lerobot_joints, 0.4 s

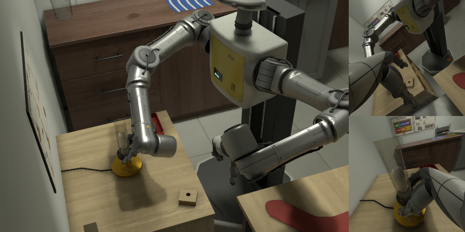R joints 102 1 -102 55 -96 116 25, 607 39 81, 60 -37 -70, -53 -85 0, 69, tips 12 8 134, 26 93 136, 6 93 135, -11 43 71. L joints 118 104 -122 94 -35 91 78, 430 439 263, 0 0 -100, 28 96 0, 104, tips 9 10 133, 25 -108 136, 7 -112 135, -11 -44 71. Torso joints 598. Base. Camera 984 1162 1228, -36 -68 -64, -86 50 -5
{"right_j1.pos": 102.0, "right_j2.pos": 0.6, "right_j3.pos": -101.6, "right_j4.pos": 55.4, "right_j5.pos": -95.9, "right_j6.pos": 115.8, "right_j7.pos": 24.9, "right_grip.pos": 66, "right_thumb_x.pos": 11.6, "right_thumb_y.pos": 8.0, "right_thumb_z.pos": 134.3, "right_index_x.pos": 26.0, "right_index_y.pos": 92.7, "right_index_z.pos": 135.6, "right_middle_x.pos": 6.5, "right_middle_y.pos": 93.3, "right_middle_z.pos": 135.1, "right_ring_x.pos": -10.6, "right_ring_y.pos": 43.4, "right_ring_z.pos": 70.8, "left_j1.pos": 118.2, "left_j2.pos": 103.6, "left_j3.pos": -122.4, "left_j4.pos": 94.1, "left_j5.pos": -35.2, "left_j6.pos": 91.3, "left_j7.pos": 77.6, "left_grip.pos": 100, "left_thumb_x.pos": 8.7, "left_thumb_y.pos": 10.4, "left_thumb_z.pos": 132.9, "left_index_x.pos": 25.3, "left_index_y.pos": -107.5, "left_index_z.pos": 136.3, "left_middle_x.pos": 7.2, "left_middle_y.pos": -112.2, "left_middle_z.pos": 135.5, "left_ring_x.pos": -10.6, "left_ring_y.pos": -43.9, "left_ring_z.pos": 71.2, "t1.pos": 597.8, "forward.pos": 0.0, "left.pos": 0.0, "turn_left.pos": 0.0}

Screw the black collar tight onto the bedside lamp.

{"right_j1.pos": 109.4, "right_j2.pos": 4.8, "right_j3.pos": -108.8, "right_j4.pos": 72.6, "right_j5.pos": -95.5, "right_j6.pos": 102.7, "right_j7.pos": 22.9, "right_grip.pos": 66, "right_thumb_x.pos": 11.4, "right_thumb_y.pos": 8.1, "right_thumb_z.pos": 134.3, "right_index_x.pos": 25.9, "right_index_y.pos": 92.9, "right_index_z.pos": 135.6, "right_middle_x.pos": 6.4, "right_middle_y.pos": 93.5, "right_middle_z.pos": 135.2, "right_ring_x.pos": -10.6, "right_ring_y.pos": 43.4, "right_ring_z.pos": 70.9, "left_j1.pos": 118.3, "left_j2.pos": 103.6, "left_j3.pos": -122.3, "left_j4.pos": 94.2, "left_j5.pos": -35.2, "left_j6.pos": 91.3, "left_j7.pos": 77.7, "left_grip.pos": 100, "left_thumb_x.pos": 9.1, "left_thumb_y.pos": 9.6, "left_thumb_z.pos": 133.0, "left_index_x.pos": 25.6, "left_index_y.pos": -111.9, "left_index_z.pos": 134.8, "left_middle_x.pos": 7.1, "left_middle_y.pos": -112.0, "left_middle_z.pos": 135.4, "left_ring_x.pos": -10.6, "left_ring_y.pos": -44.0, "left_ring_z.pos": 70.9, "t1.pos": 597.8, "forward.pos": 0.0, "left.pos": 0.0, "turn_left.pos": 0.0}
